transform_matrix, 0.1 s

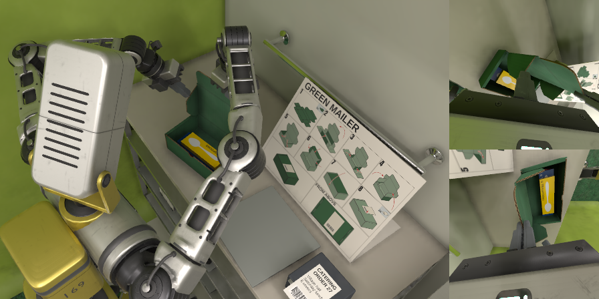R 517 98 255, 9 18 -98, -99 -7 -10, 2. L 463 233 197, 50 -32 -81, 40 -74 54, 0. Base. Camera -44 -507 1036, 42 47 -78, 74 -67 0
right matrix: 0.087 -0.992 0.091 0.517 -0.982 -0.070 0.177 0.098 -0.169 -0.104 -0.980 0.255; gripper: 0.002
left matrix: 0.770 0.397 0.500 0.463 0.590 -0.742 -0.320 0.233 0.244 0.541 -0.805 0.197; gripper: 0.000
base: 0.000 0.000 0.000

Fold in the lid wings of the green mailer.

right matrix: 0.094 -0.982 0.161 0.514 -0.981 -0.064 0.183 0.098 -0.170 -0.175 -0.970 0.253; gripper: 0.000
left matrix: 0.898 0.327 0.295 0.471 0.418 -0.842 -0.339 0.248 0.138 0.428 -0.893 0.207
